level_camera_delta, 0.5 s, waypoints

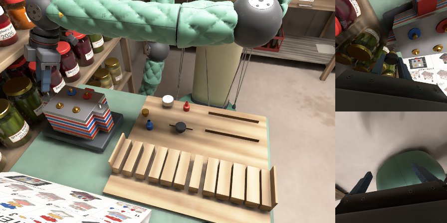R -107 1243 957, 45 87 20, -10 -18 98, 110. L -372 429 502, -33 91 -27, 63 0 -78, 35. Base. Camera 1441, 0 74 67, 100 1 0

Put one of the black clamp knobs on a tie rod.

R500500500500500500500 L501503499500500500495 B500500500
